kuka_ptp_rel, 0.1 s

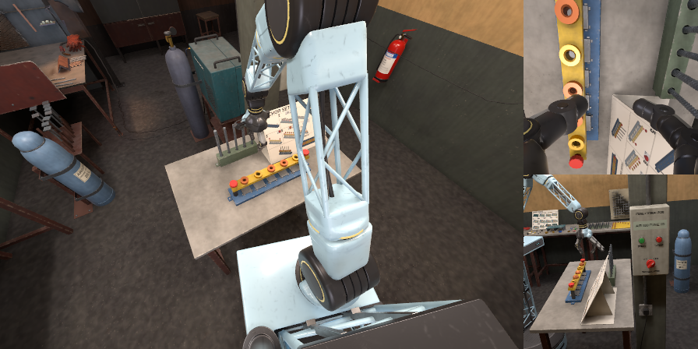R joints -13 27 -6 111 5 41 -13, 666 81 263, 2 1 -100, 96 29 2, 52, tips 0 -39 175, 30 117 164, 0 37 178, -30 121 161. Torso joints 608. Camera 11 189 928, 57 -12 -82, -20 -98 0

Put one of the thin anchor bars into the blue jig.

PTP_REL {A1 -0.89, A2 0.99, A3 0.23, A4 -3.20, A5 -0.01, A6 1.98, A7 1.30}
GRIP(52.6)
SET_index({index_x 0.0, index_y 2.6, index_z -2.0})
